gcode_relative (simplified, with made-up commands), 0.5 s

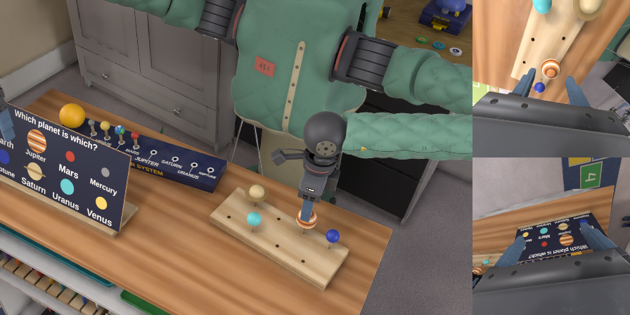R 816 -351 304, 0 0 -100, 0 -100 0, 110. L 530 246 125, 0 0 -100, -99 -13 0, 60. Camera 1276 412 985, -65 -30 -70, -47 88 5

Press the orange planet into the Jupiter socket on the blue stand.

T1 G91 G1 X-0.1 Y-0.1 Z0.0
T2 G91 G1 X0.1 Y0.9 Z-58.8
